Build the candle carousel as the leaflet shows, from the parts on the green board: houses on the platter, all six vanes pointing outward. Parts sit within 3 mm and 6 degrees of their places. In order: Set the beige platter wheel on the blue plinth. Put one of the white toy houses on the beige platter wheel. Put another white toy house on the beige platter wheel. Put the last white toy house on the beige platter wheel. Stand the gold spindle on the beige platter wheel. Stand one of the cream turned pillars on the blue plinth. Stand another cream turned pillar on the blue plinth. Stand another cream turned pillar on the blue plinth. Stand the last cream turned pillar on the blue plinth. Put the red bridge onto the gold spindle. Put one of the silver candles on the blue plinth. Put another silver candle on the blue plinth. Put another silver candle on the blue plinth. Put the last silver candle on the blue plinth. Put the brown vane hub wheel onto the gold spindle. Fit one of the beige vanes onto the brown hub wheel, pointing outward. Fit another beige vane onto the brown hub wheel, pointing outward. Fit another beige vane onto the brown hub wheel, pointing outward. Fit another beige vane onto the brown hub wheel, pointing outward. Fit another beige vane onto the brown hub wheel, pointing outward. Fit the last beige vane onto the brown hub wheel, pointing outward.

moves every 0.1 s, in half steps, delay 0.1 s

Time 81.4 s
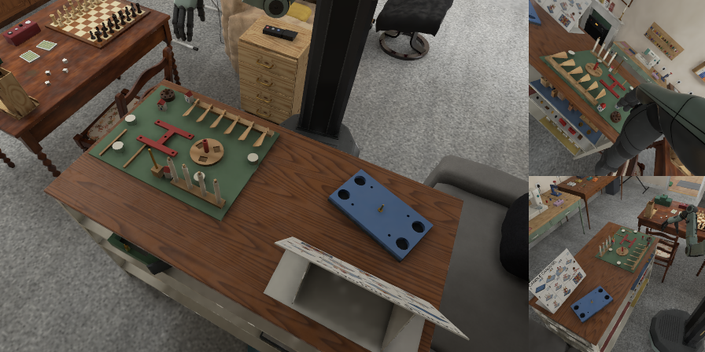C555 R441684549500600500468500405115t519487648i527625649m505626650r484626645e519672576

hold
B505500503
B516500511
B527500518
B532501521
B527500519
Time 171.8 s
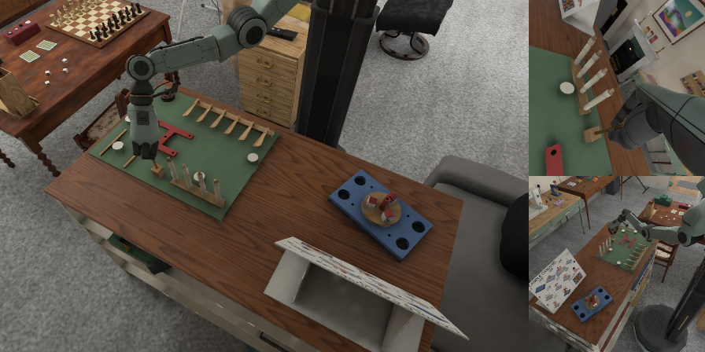C555 R417711416479598496520500402000t519543648i522566650m508553586r487548576e493647489

Rm500500496r500500497
R500498500m500500496r500501497
R500484500
R500468500m500500497r500501497
R502454500m500500497r500501497
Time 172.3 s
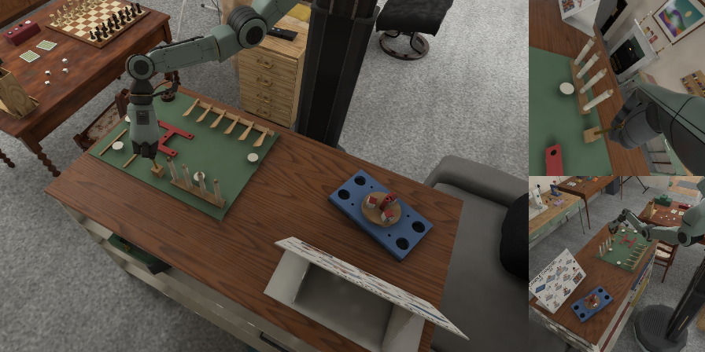C555 R417709416479598496520500402000t519543649i522565651m508553579r487549571e493647490

R508450498
R530456494
R554466491500500498500m500501499r500502499
R574472487
R584472483
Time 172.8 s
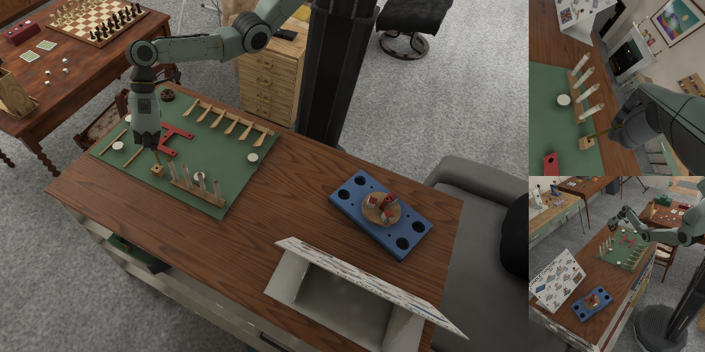C555 R423698415479598496520500402000t519543648i522565651m508553576r487551568e497653490

R594474481
R600474481
R604476481
R604476479
R606476479
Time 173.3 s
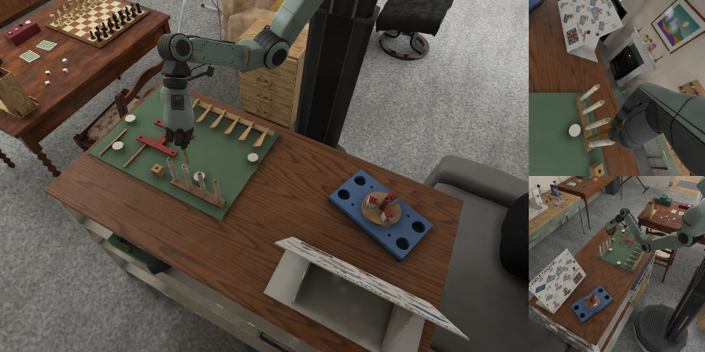C555 R449690411479598496520500402000t519543648i522565651m508554576r487552568e513668490

R606478479
R608480479
R608482479
R606486477
R606488477
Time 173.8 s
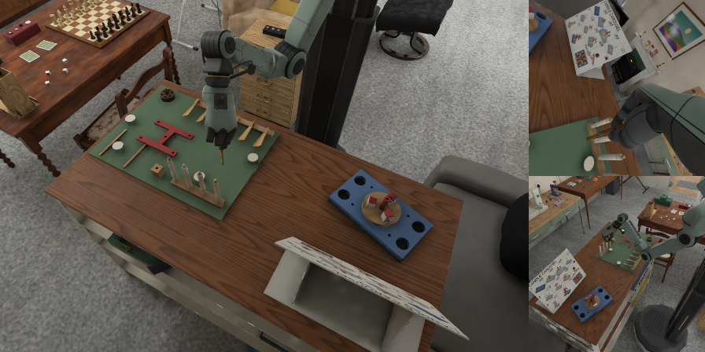C555 R478684406479598496520500402000t519543648i522565651m508554576r487552568e527676488

R606488477
R608488479
R608490477
R606492477
R606492477
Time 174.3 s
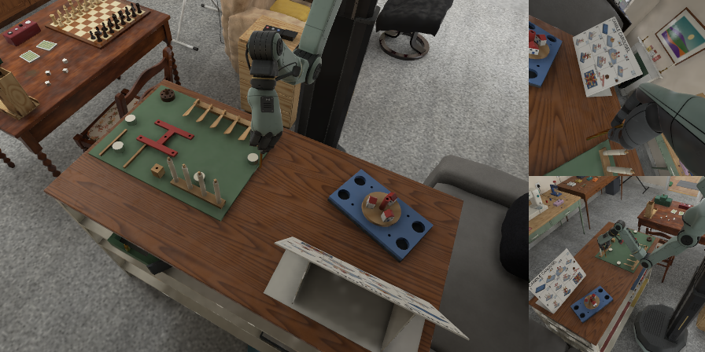C555 R508681400479598496520500402000t519543648i522565651m508554576r487552568e541681486

R606494477
R606496477
R606498477
R606498475
R606498475
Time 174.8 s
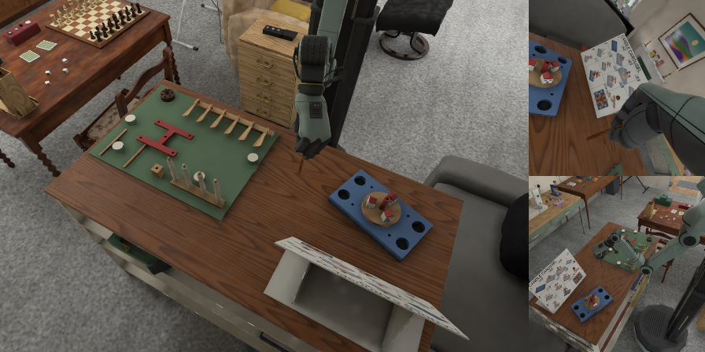C555 R537680393480598496520500402000t519543648i522565651m508554576r487552568e555682484

R606500475
R606502475
R604502475
R604502475
R604504475
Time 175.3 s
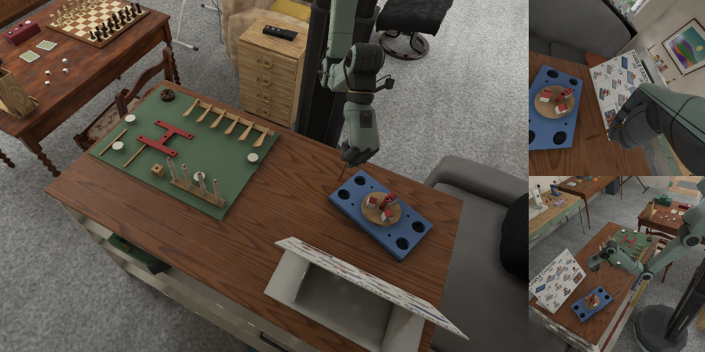C555 R566680387480598496520500402000t519543648i522565651m508554576r487552568e568681480

R604506477500500500500
R594508479
R582508481
R564512485
R546516488
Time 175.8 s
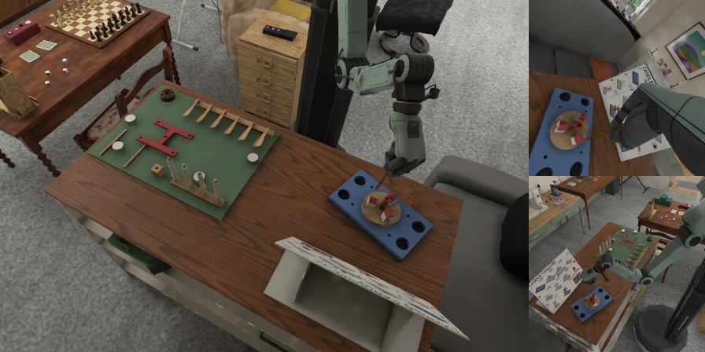C555 R593682381479598497520501402000t519543648i522566651m508554576r487552568e580678477

R526518494
R508518498
R500514500
hold
hold
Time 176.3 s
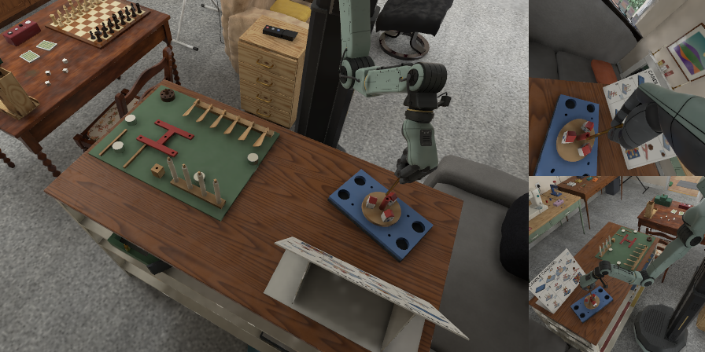C555 R600686379480598496520501402000t519543648i522565651m508554576r487552568e583679478

hold
R500502504490500498500
R502504506482500496500
R500504506486500498500
hold
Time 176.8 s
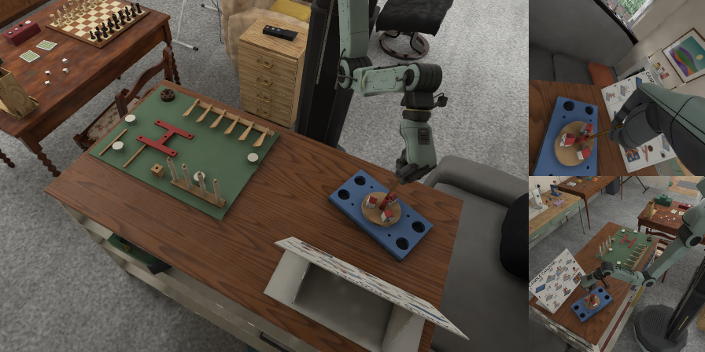C555 R600687379481598490520494402000t519544648i522566651m508554576r487552568e582681482

hold
hold
hold
hold
hold
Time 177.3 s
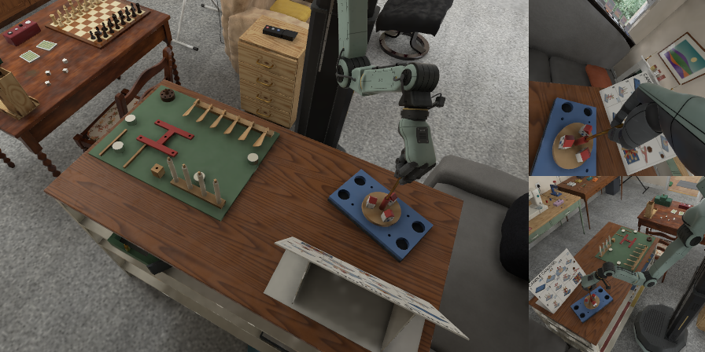C555 R600687379481597488520491402000t519543648i522566651m508554576r487552568e582682483

hold
hold
R502502500498500500500
hold
hold
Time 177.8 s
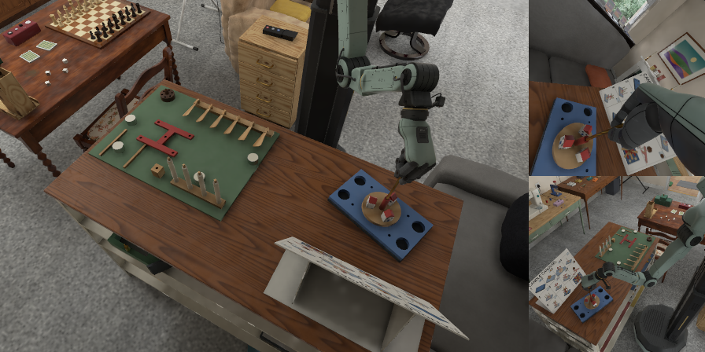C555 R600687379481597487520491402000t519543648i522566651m508554576r487552568e582682484

R500502500
R500506500
R500508500
R500510500
R498510502
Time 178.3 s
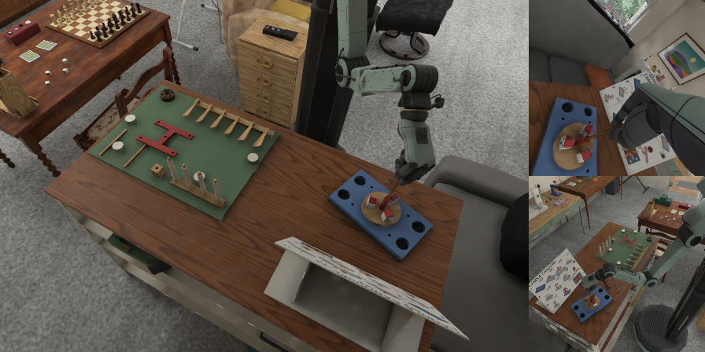C555 R600689379481597487520491402000t519544648i522566651m508554576r487552568e582683484

R498510502
R500508500
R500508500
R500508500
R500508500
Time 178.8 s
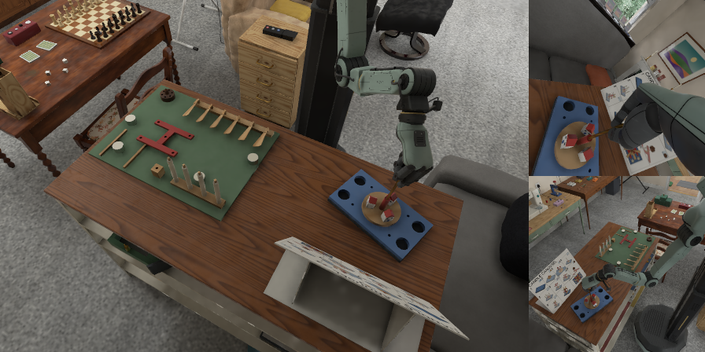C555 R600691379481597487520491402000t519543648i522566651m508554576r487552568e581683486

R500508500
R500510500t502507498i501492497
R500510500
R500510500
R500508500
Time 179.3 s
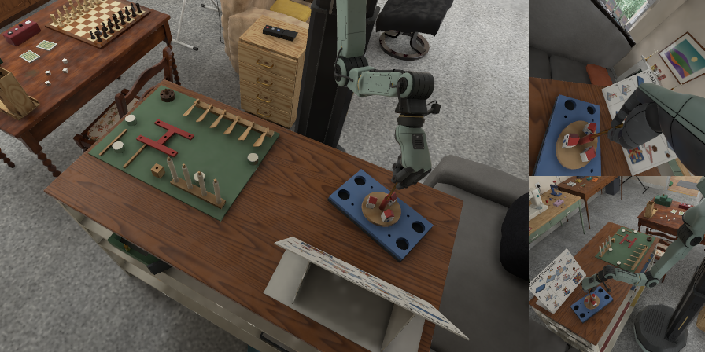C555 R600694379481597487520491402000t520543648i522565650m508554576r487552568e581684487

hold
R500500502
hold
hold
Rt501503499i501496499
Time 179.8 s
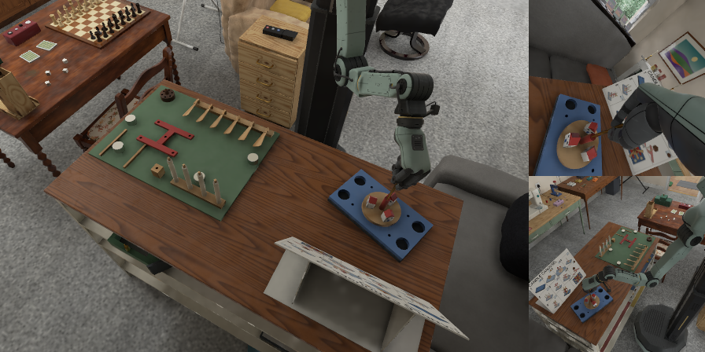C555 R600695379481597487520490402000t520543648i522566651m508554576r487552568e581684487

Rt500499500i500499500
Ri500501500
hold
Rt500499500i500501500
Ri500501500
Rt500495500i499506500m500500501r500500501
Rt500495500i499508499m500501504r500498505
Ri499506500m500498508r500497508
Rt500499500m500496507r500497508
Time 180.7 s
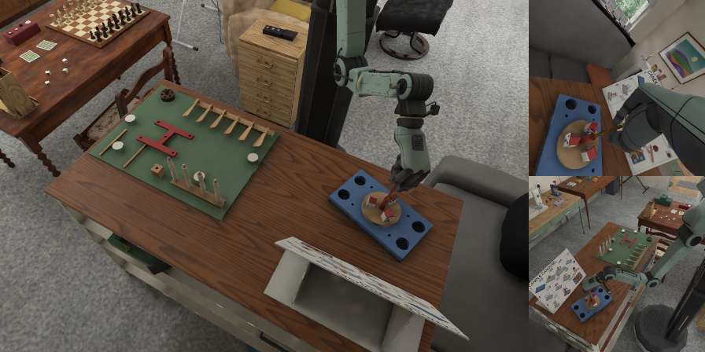C555 R600695379481597487520491402007t519537649i521573650m508554578r487551571e581684487

Rt500501500m500499507r500499506
Rm500500506r500500504
Rm500502504
Rm500500503
hold
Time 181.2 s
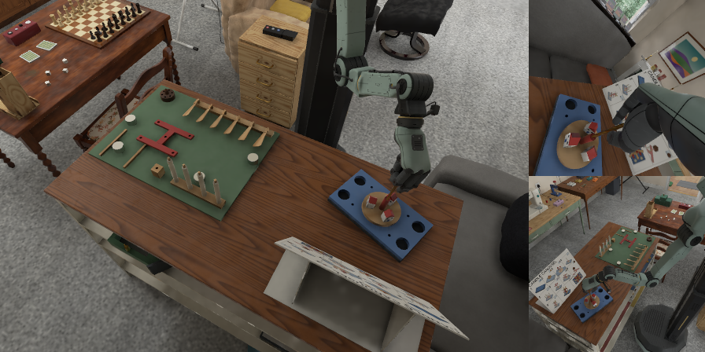C555 R600695379481597487520491402007t519538649i521574651m508553589r487549579e581684487

R500492500
R500476500
R500460500
R500452500
R486452500t500497500i500503499
R462462504t500494500i499506499
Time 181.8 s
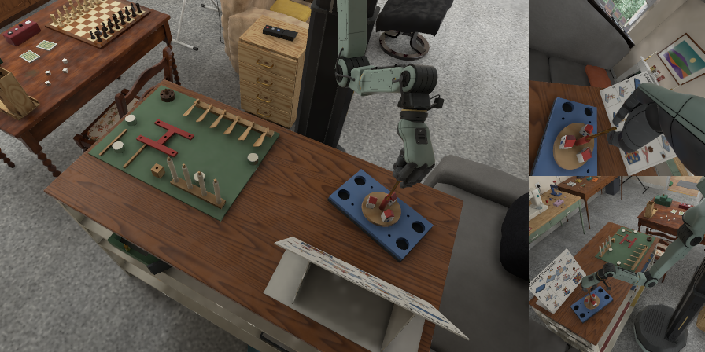C555 R600689379481597486520490402006t519538649i521574651m508552590r487549579e582682484

R436470505502500500500i499506500
R414476507502500498500
R400478509502500496500
R396482509504500496500
R396486509504500496500
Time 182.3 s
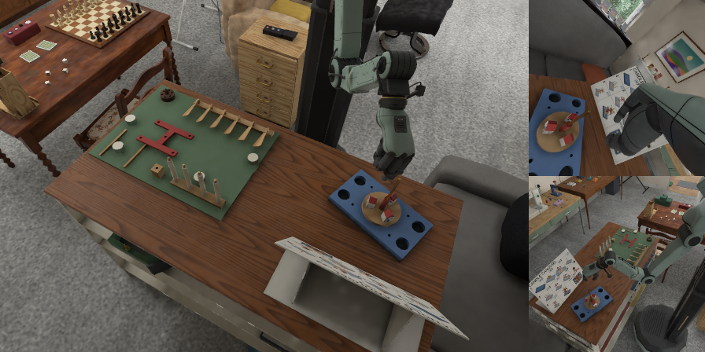C555 R582679381483598487520491402015t519532649i520580650m508552590r487549579e574682481

R396490509
R394496511504500498500
R394500511504500496500
R394504511
R394508511502500498500
